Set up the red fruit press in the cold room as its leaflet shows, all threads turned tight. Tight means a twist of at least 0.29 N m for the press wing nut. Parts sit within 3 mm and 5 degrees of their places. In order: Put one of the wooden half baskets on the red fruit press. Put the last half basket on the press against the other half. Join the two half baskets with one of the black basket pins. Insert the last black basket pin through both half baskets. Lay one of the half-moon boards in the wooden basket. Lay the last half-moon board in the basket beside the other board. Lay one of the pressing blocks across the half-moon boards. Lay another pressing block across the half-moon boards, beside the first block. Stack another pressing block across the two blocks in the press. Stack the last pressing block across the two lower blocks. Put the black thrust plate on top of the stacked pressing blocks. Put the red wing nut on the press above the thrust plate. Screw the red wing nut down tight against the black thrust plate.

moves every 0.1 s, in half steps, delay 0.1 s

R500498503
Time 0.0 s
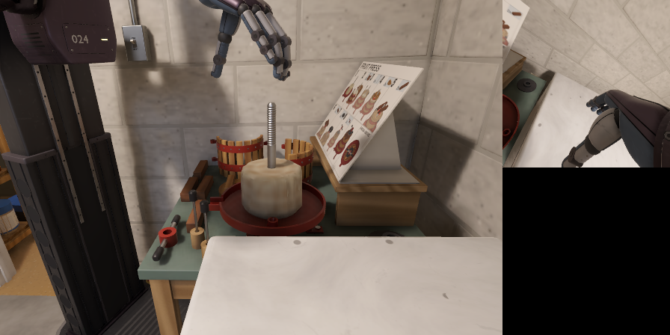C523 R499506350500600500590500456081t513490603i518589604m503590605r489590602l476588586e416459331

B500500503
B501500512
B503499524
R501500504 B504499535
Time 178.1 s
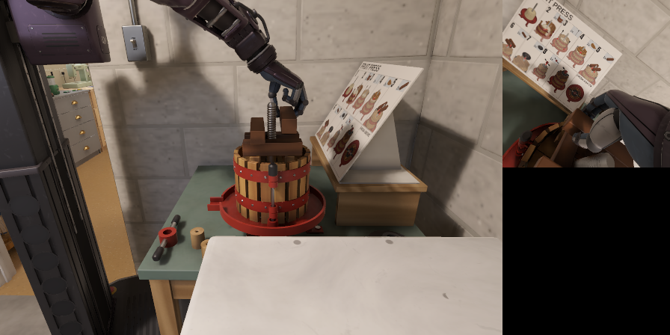C523 R519533410501599512600499495024t513521604i520558605m506557606r491536547l482535543e460470351

R491526504497496502500
R492528503
R496524501
R497514502
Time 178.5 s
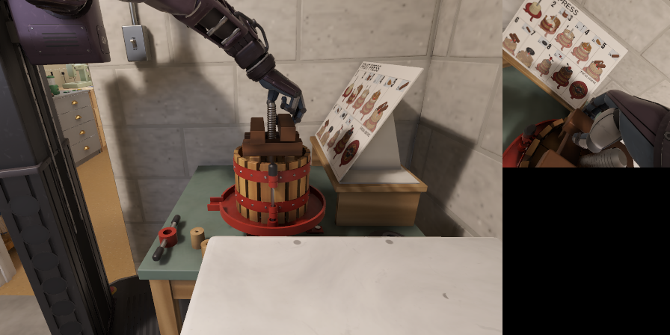C523 R518538411500599510600501497024t513521604i520558605m506557606r491536547l482535543e461472352

R497504502
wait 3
Rt501514496i499493498m499492497
Rt500501500i500499500m500499500
Rt500498500i500502500m500502500
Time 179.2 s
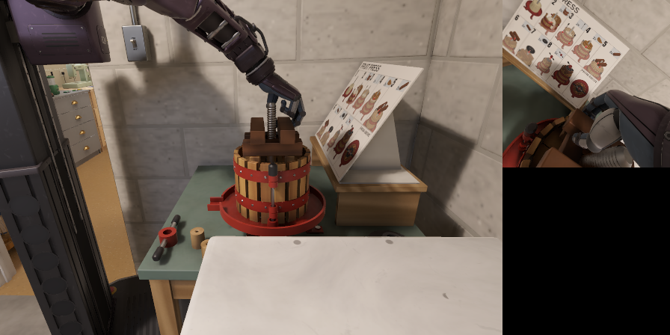C523 R518539411500599510600500497026t513520605i520558605m506558606r491536547l482535543e461472352

Rt500497500i500505500m500504500
Rt500495500i500507500m500506500r500500501l500500501
Ri500505500r500497503l500499503
Rt499498500i500501500m500502500r500498505
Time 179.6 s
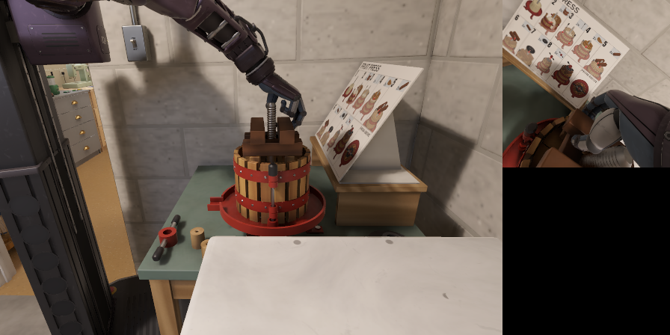C523 R518539411500599510600500497034t513516605i520563605m506562606r491536547l482535543e461472352

Rm500500499r500499503l501498504
Rr500500502l500500503
Rt500501500r500500502
Rl500500501
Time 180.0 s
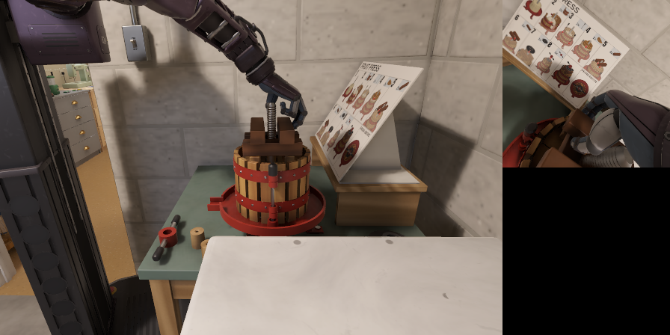C523 R518539411500599510600500497036t513515605i520563605m506563605r491534552l481534548e461472352

Rr500500502l500500501
Rr500500502
R498490501t500498500i499502500m500502500l501500501
R498472501r500500502
R498450501
R498432501
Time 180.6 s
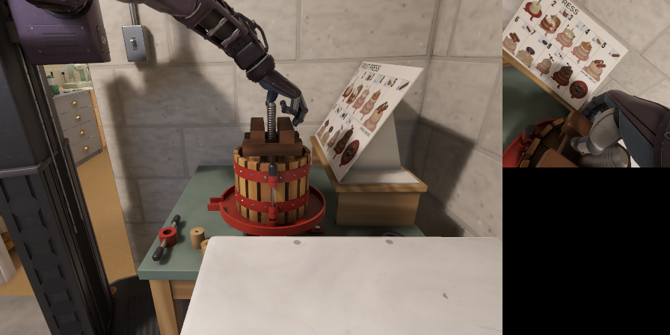C523 R518533411500599510600500497039t512514605i520565605m506565605r492534555l482533549e460471351

R493420497l500499501
R485412489498500497500
R467434470494500492500e460478464
R445480446490498485500
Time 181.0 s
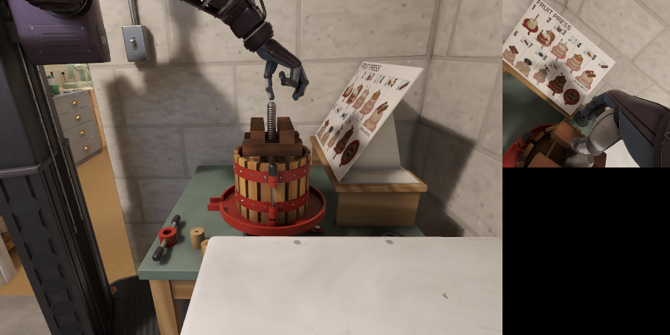C523 R517518409502600509600498497039t512513605i519565605m506565605r492534555l482533550e455466346

R432518435487498482500
R435536438489500484500
R453548457492500489500
R477560482
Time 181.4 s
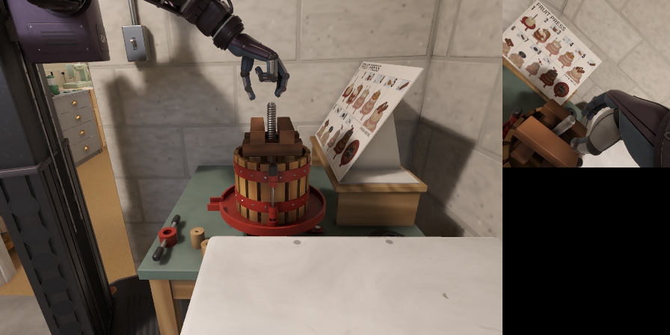C523 R504522395514599501599486498039t512513605i519565605m506565605r492534555l482533550e441468337

R493552497497500500500
R500526503
hold
hold
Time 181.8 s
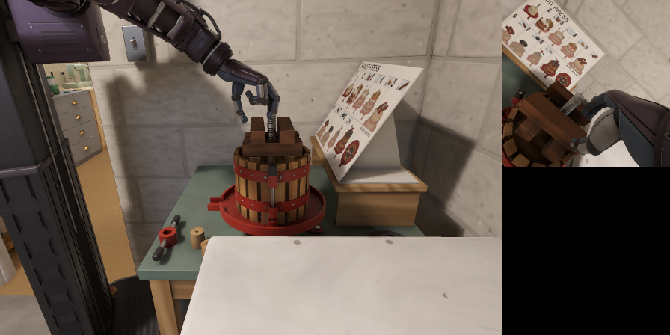C523 R502530394515599500599485499039t512513605i519565605m506565605r492534555l482533550e441469337

hold
hold
hold
hold
R501518502
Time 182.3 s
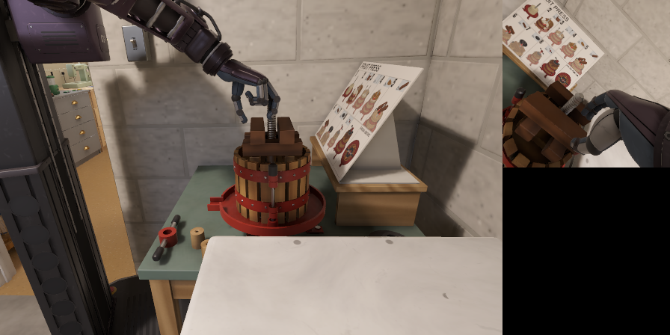C523 R502530394515599500599485498039t512513605i519565605m506565605r492534555l482533550e441469337

R501534502500500497500
R501542502
R500538503
R500524503
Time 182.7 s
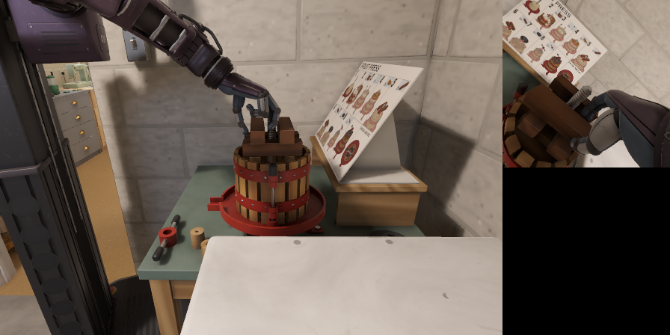C523 R503538393516599500599484498039t512513605i519565605m506565605r492534555l482533550e443471339

hold
hold
hold
Rt500505500i500495500m500495500
hold
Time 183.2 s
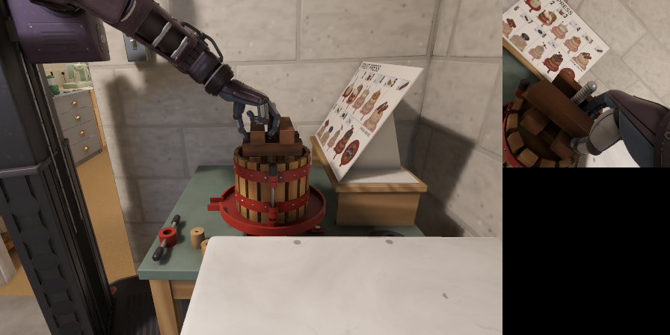C523 R503539394516599500599484498038t513514605i519564605m506564605r492534555l482533550e444471339

Rt500505500i500495500
Rt500505500i500495500m500495500
Rt500505500i500495500m500495500
Rt500500499i500495500
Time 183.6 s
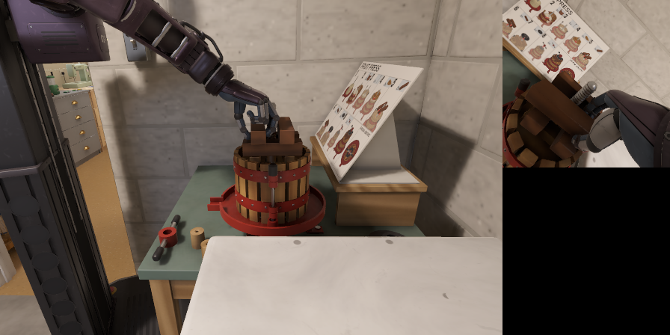C523 R503539394516599500599484498028t513517605i520558606m506558605r492534555l482533550e444471339

Rt501510498i500496499m499497499r500500499l500500499
Rt502521494i499492497m499493497r500500498l501500498
Rt503529490i499489496m499490495
Ri499488496m500489495r500500497l501500498
R500498503500502500500i499486496m500488495l501500498
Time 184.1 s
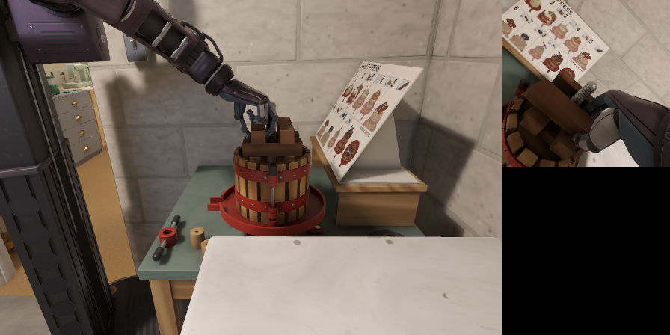C523 R503539394516599500599484498025t513521604i520558605m505558605r492533553l483533548e444471339

R500494503t502526491r500500498
R501496502500504500500i498486496r500500498l500500498
R500500500
R500504500r500500498l500500498
